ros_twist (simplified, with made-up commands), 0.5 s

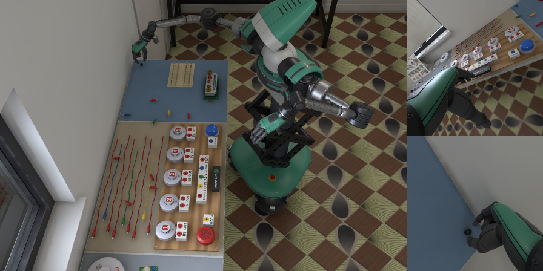R 592 -608 36, 0 0 -100, 100 -2 0, 15, tips 15 26 124, 16 67 125, 6 44 74, -10 40 66, -21 39 60. L 359 375 245, 0 0 -100, -97 26 0, 96, tips 15 12 123, 21 -106 124, 4 -106 125, -13 -107 122, -28 -104 102. Base. Camera 1049 1259 1563, -26 -59 -77, -89 45 -4

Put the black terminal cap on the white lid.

right_twist: {linear: {x: 0.000, y: -0.001, z: -0.031}, angular: {x: 0.00, y: 0.00, z: 0.00}}
right_gripper: {position: 0.015}
right_thumb: {thumb_x: 0.000, thumb_y: 0.000, thumb_z: 0.000}
right_index: {index_x: 0.000, index_y: 0.000, index_z: 0.000}
right_middle: {middle_x: 0.000, middle_y: 0.000, middle_z: 0.000}
right_ring: {ring_x: 0.000, ring_y: 0.000, ring_z: 0.000}
right_little: {little_x: 0.000, little_y: 0.000, little_z: 0.000}
left_twist: {linear: {x: 0.000, y: 0.000, z: 0.000}, angular: {x: 0.00, y: 0.00, z: 0.00}}
left_gripper: {position: 0.096}
left_thumb: {thumb_x: 0.000, thumb_y: 0.000, thumb_z: 0.000}
left_index: {index_x: 0.000, index_y: 0.000, index_z: 0.000}
left_middle: {middle_x: 0.000, middle_y: 0.000, middle_z: 0.000}
left_ring: {ring_x: 0.000, ring_y: 0.000, ring_z: 0.000}
left_little: {little_x: 0.000, little_y: 0.000, little_z: 0.000}
cmd_vel: {linear: {x: 0.000, y: 0.000}, angular: {z: 0.000}}
